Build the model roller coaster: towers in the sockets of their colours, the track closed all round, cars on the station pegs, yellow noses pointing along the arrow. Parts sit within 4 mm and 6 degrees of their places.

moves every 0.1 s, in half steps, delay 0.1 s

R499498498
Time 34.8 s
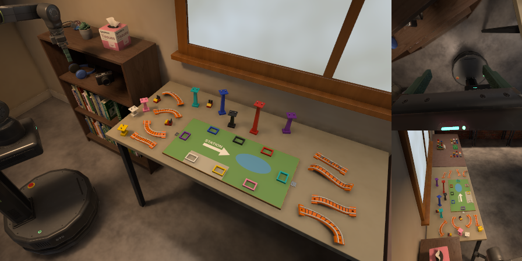C544 R320654562500600500555500416110e266565493

B500499500
B501495501
B503490503
B504485504
B505481505
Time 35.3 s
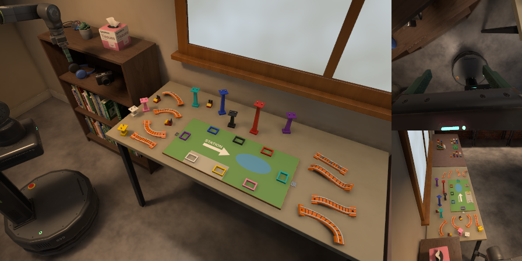C544 R322653561500600500555500417110e268565492

B506476507
B508471508
R501500497 B509467509
B510463510
B511459512
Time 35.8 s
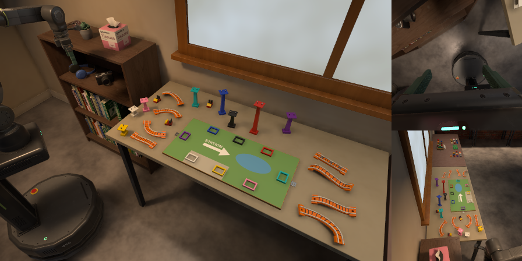C544 R330653554500600500557500418110e278565483

B512455513
B513451513
B514447514
B516444515
B516442516
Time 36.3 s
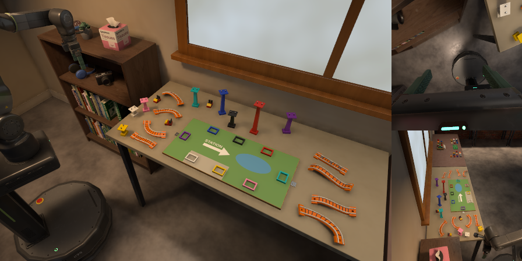C544 R346654539500600500562500421110e296565467

B517439517
B518436518
B518434518
B518433518
B519431519
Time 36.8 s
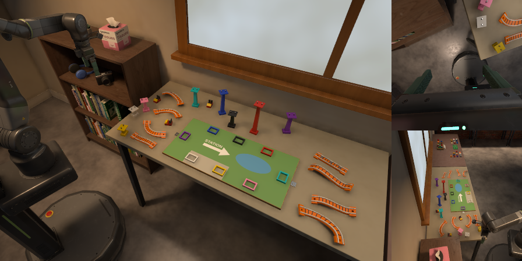C544 R369654522500600500567500425110e322565448

B520430520
B520429520
B520428520
B520427520
B520428520
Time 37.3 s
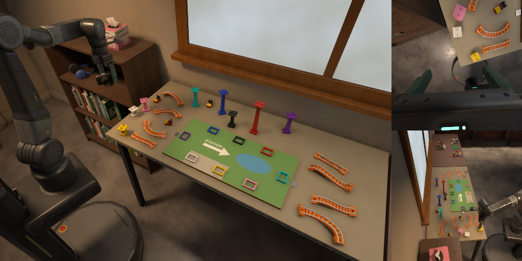C544 R394654506500600500572500431110e354565428

B520429519
B520429519
B519430519
B519431519
B519433519
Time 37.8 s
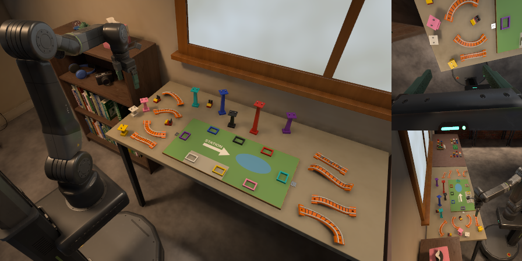C544 R421654491500600500577500436110e387565411

B518435518
B517438517
B516440517
B516443516
B515445515
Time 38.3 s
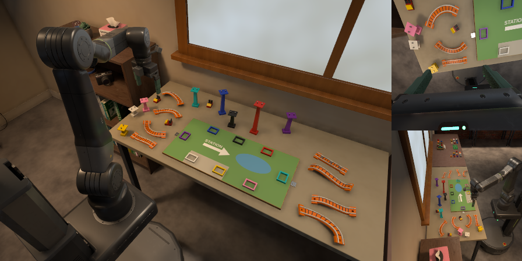C544 R446654479500600500581500441110e417565397

B514449514
B513453513
B512457512
B510460511
B509464510
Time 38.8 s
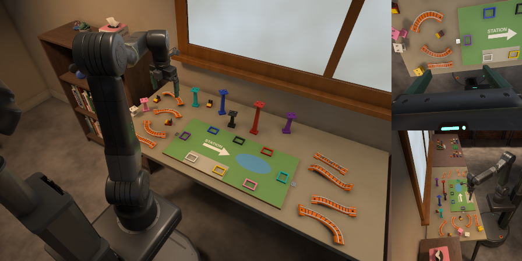C544 R466654472500600500584500446110e442565388

B508469508
B507474507
B506478506
B505482505
B504487504
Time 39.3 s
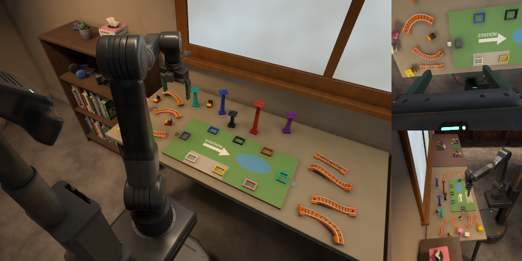C544 R476654468500600500585500448110e457565383

B502492502
hold
hold
hold
hold
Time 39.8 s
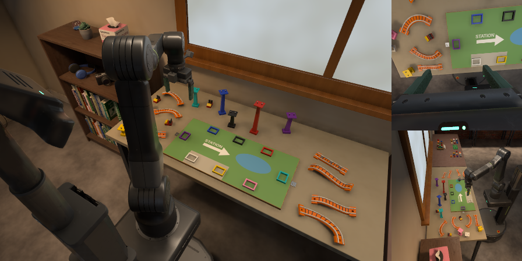C544 R479654467500600500586500448110e460565382

hold
R491506505500500500460
R478514514500500500460
R459528528500502500460
R443540537500504500500
R432550548500506500472
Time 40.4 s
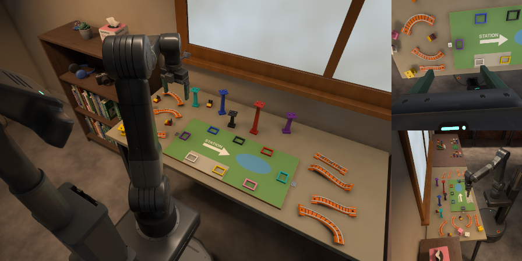C544 R474657471500600499585499448088e459566385

R427554552501506502500
R427556550503506501500
R427554550503508501500
R427554550500508500500
R427554552500506500500
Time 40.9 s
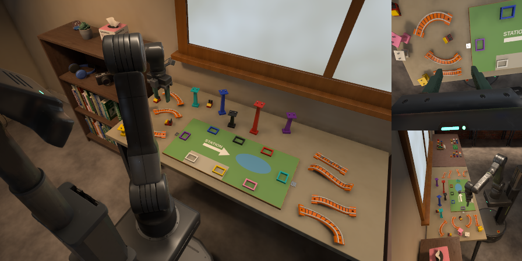C544 R457670483500600500583499444060e452572401

R425554552503506501500
R425554551503506501500
R427552550501506502500
R425550552501508502500
R426548554501508502500
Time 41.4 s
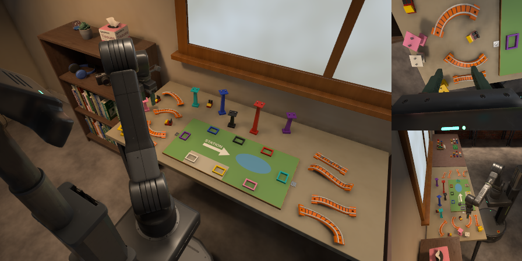C544 R434687499500600499578499438060e441583418

R424548553502506499500
R425548552502506499500
R428546549501506502500
R441540543501504502500
R454532532
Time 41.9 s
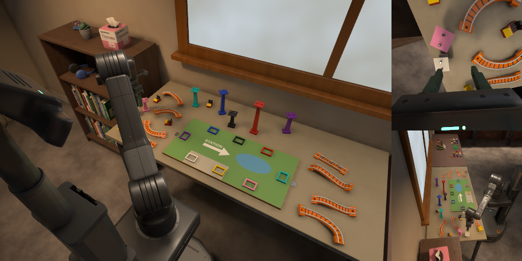C544 R416699513501600499574499433060e429600433

R472522517
R489516506
R500508500
hold
hold
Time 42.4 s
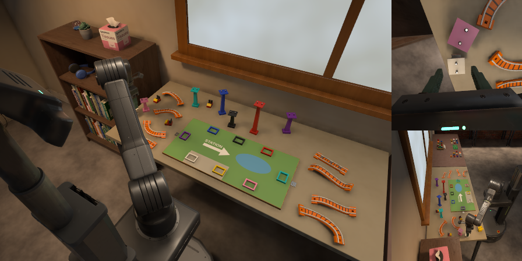C544 R407707519500600500574500432060e425608438

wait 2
R501496496
hold
R501496496
R501498497500502500500
R501498497
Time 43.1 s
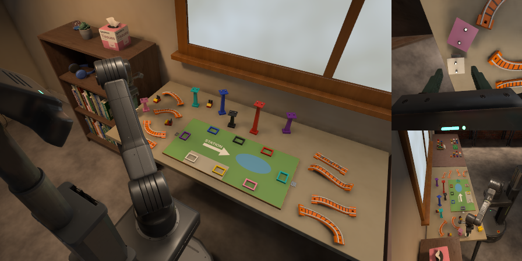C544 R407707519500600500574500432060e425607437

hold
R501502497
R500510500502502499500
R498524501
R497538499
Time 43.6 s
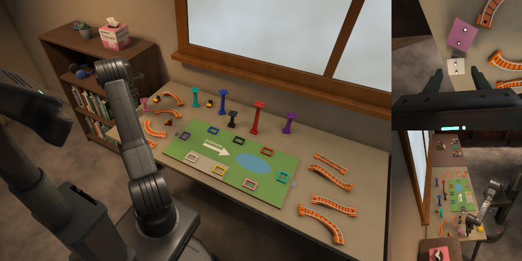C544 R407707519500600500573500432060e425608438

R499540498
R501530497
R501516497501500502460
R501506497500500500460
R501502497500500500460
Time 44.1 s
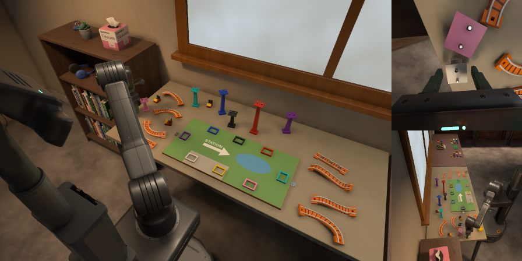C544 R407717519500600500572500431060e423612440

hold
R501498497500500500460
R501496497500500500460
hold
hold
hold
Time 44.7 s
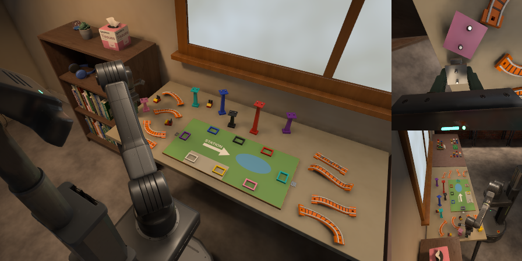C544 R407717519500600500572500431040e423612440

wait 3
R499490498
R501482497
R505478490
R513476476500502500500
R524466455500508500500
R534456435500516500500
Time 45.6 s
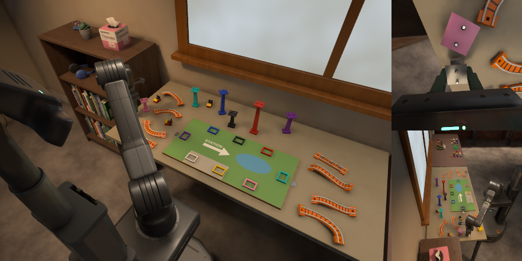C544 R408713517500600500572500431040e424608438

R542450421500526500500
R549452417500534500500
R555456416500538500500
R559460417500538500500
R564468419498538501500
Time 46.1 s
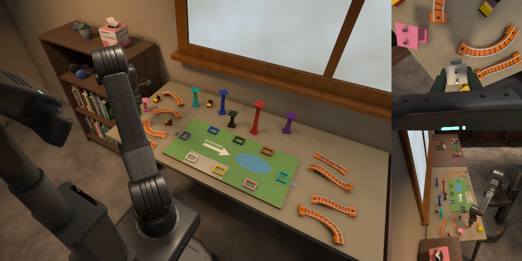C544 R420701497500600501552501415040e433589422

R571478421497538499500
R580488427497536499500
R584494433500536500500
R587496435500538500500
R587496435499538498500
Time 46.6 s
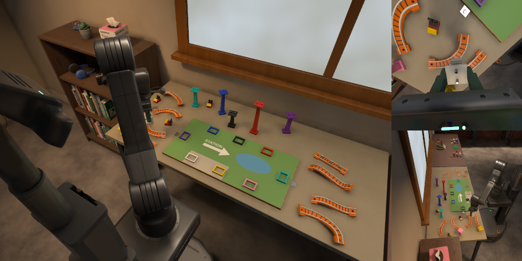C544 R437696479500600500523500403040e444576408

R584496431499538498500
R581496430500538500500
R580502428500538500500
R580512428500536500500
R580522428499536498500
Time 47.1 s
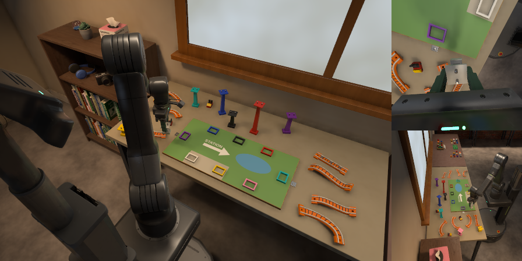C544 R462696459499600501483500401040e454570396

R579526429499538498500
R577530432499536498500
R574534435499530498500
R563530445500520500500
R548524457500510500500
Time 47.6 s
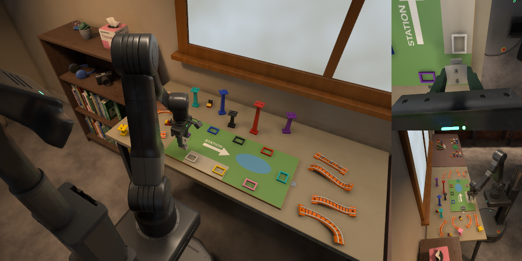C544 R483704440500600500452500412040e463568392

R529520475499504498500
R511516490
R501508497
hold
hold
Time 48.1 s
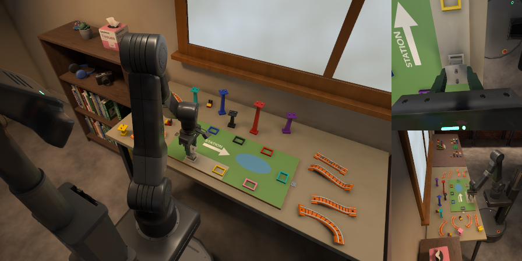C544 R490709434500600500448500415040e466570395

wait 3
R501500502
hold
R500500500
hold
hold
R499504498
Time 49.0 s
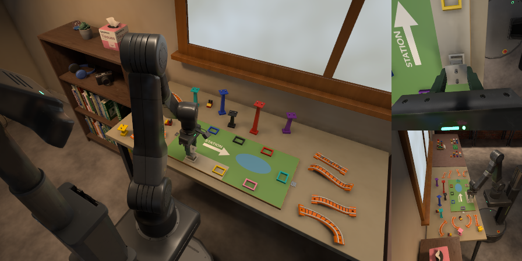C544 R490709435500600500448500415040e466570395

R499508496501502502500
R499514498
R501516497
R501514497
R499512498
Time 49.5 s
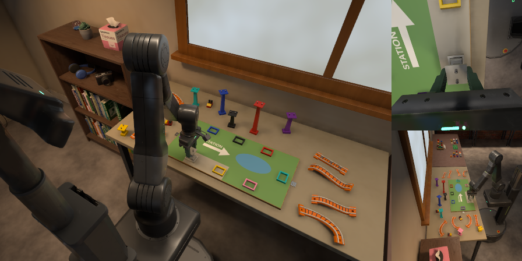C544 R490712434500600500447500415040e467571398

R499516498
R499524498
R499528498
R499528498
R499530498
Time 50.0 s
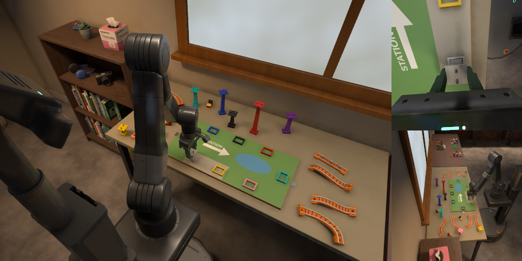C544 R490714434500600500447500415040e468572401

hold
hold
R499516498
R499504498500502500520
R499500498
hold
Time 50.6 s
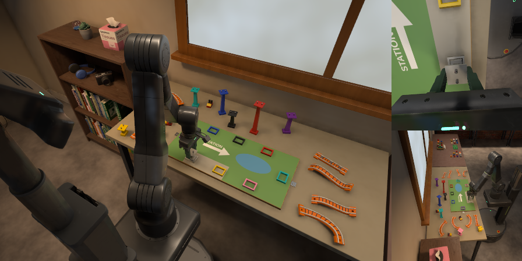C544 R490714434500600500447500415040e467572401

hold
R499496498
R499486498
R499474498
R499468498
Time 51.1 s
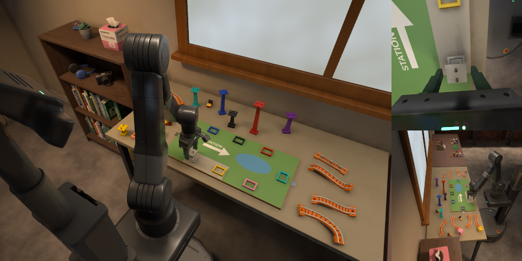C544 R490712434500600500447500415060e467571399

R498468501
R488474507
R474480516
R451478528
R431472540500498500500
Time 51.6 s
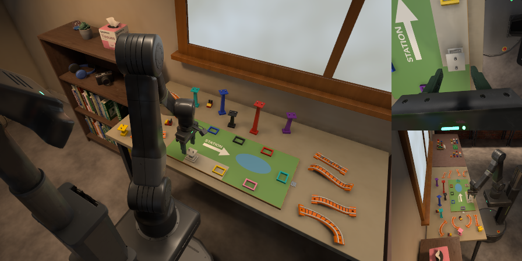C544 R486705437500600500447500415060e464568392

R417470547501496502500
R410472552501492502500
R408480550501490502500
R406486551501490502500
R405494549501490502500
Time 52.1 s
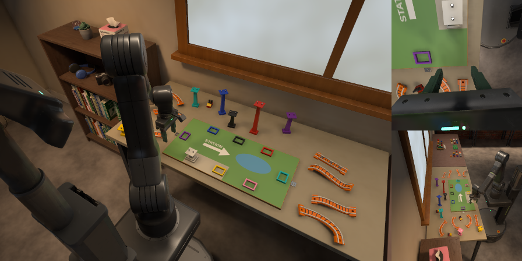C544 R465699449500600501451501413060e455568391

R404502547501488502500
R404508547500488500500
R404512547500490500500
R404514545501490502500
R404514545501488502500
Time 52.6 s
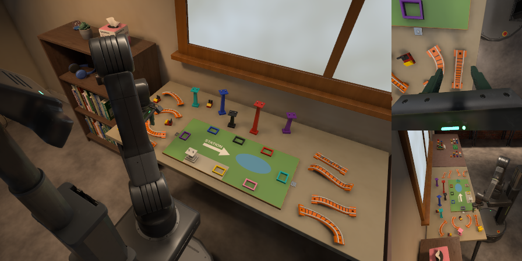C544 R436700463500600500461500408060e444572400

R404512545501488502500
R406512545500488500500
R407512542500490500500
R409514542501490502500
R424512536
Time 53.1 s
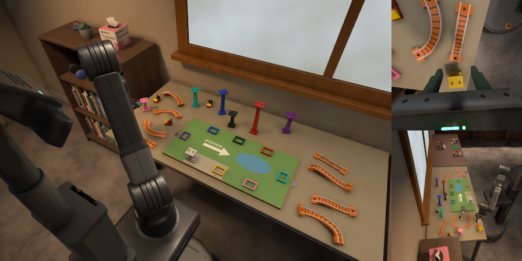C544 R410704476501600500471500404060e430581410

R444510527501496502500
R469510513
R487512505
hold
hold
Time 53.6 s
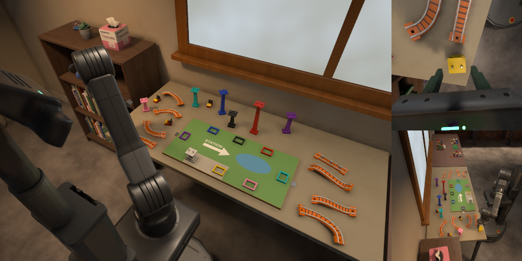C544 R399707481500600500474500404060e422587415

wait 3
R504498499
hold
hold
R501500497
hold
R501500497
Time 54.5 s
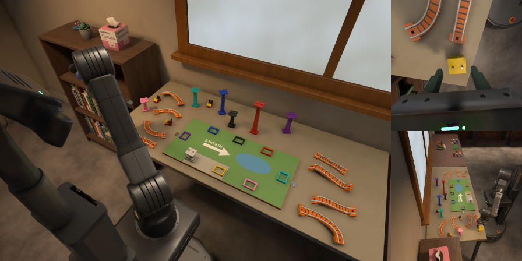C544 R400707481500600500474500404060e423587415

R501506497500502500500
R501516496499504498500
R501530497
R502540499
R502536499
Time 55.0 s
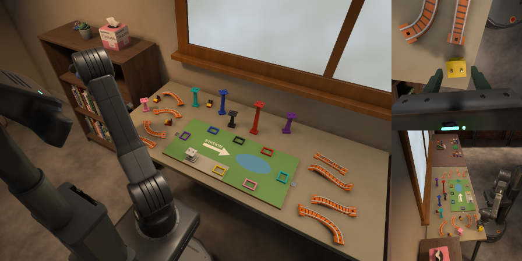C544 R400711481501600500472500404060e421589417

R501522497501500502460
R501510497501500502460
R501504497500500500460
R500502500500500500460
R500500500500500500490
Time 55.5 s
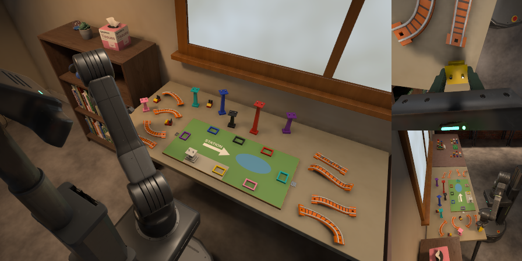C544 R400717481500600500472500404042e420591419

R502500499500500500490
R501500497500500500490
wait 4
R502486499
R505470496
R519446489500496500500
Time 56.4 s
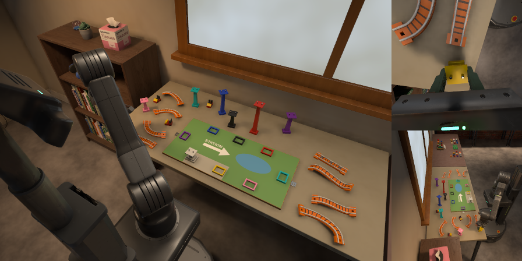C544 R400716481500600500472500404042e420591419

R539430479500492500500
R561428467500484500500
R574438458500478500500
R586450454500474500500
R591462452500470500500
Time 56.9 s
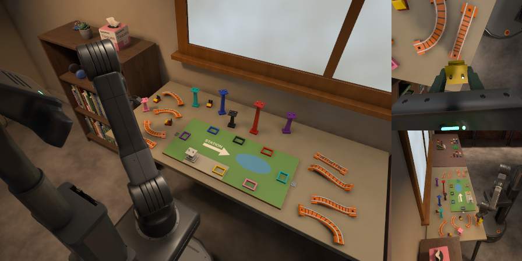C544 R414699473500600500485500401042e431579408

R595472451500470500500
R597480450497470499500
R597486450497470499500
R597492450500470500500
R598494448500470500500
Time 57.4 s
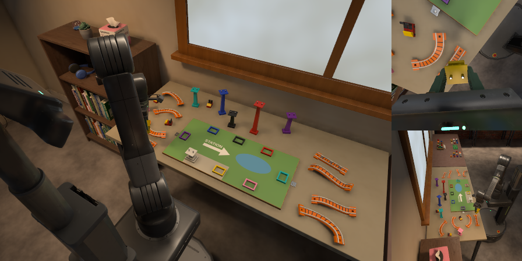C544 R440693460499600499514499401042e445570395

R598494448499470498500
R598492448499470498500
R596490448500470500500
R596490448500470500500
R596490448499468498500
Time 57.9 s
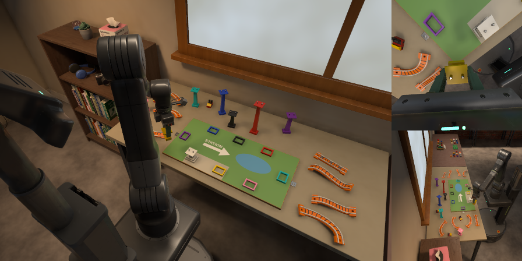C544 R463691447499600499538500408042e456566384

R597490446499468498500
R597492446501470497500
R595496446501470497500
R596502448499470498500
R597512450499470498500
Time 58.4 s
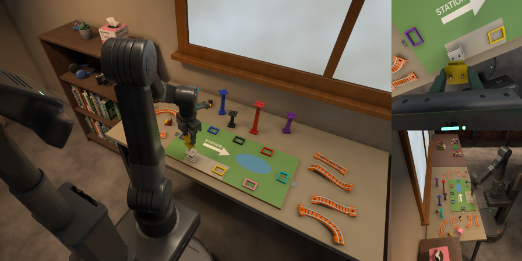C544 R492689431499600500566500425042e463564375

R595524451499470498500
R591536452499472498500
R586546454499474498500
R573558461499480498500
R557564471499486498500
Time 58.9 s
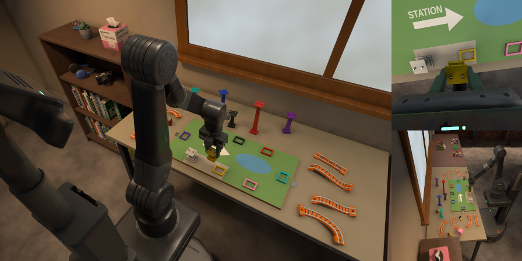C544 R516698418499600500583500444042e472566380

R534554483
R514536493
R502518499
hold
hold
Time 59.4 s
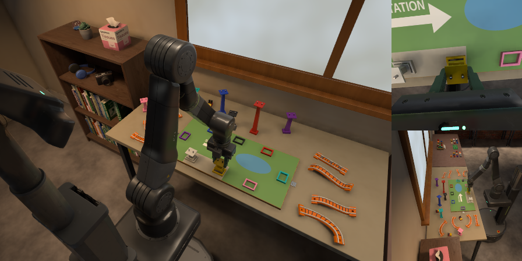C544 R522709415500600499585500448042e483570389

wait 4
R498498501
hold
hold
hold
R499504498500498500500
R497508497
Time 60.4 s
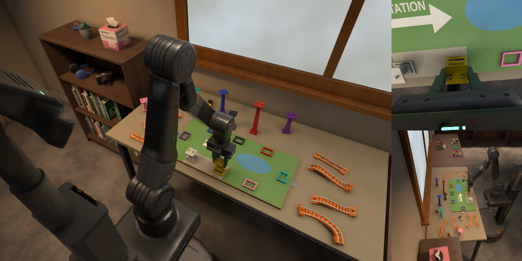C544 R522709415500600499585500448042e483570390

R497514497
R499516498
R499516498
R499512498
R497514499
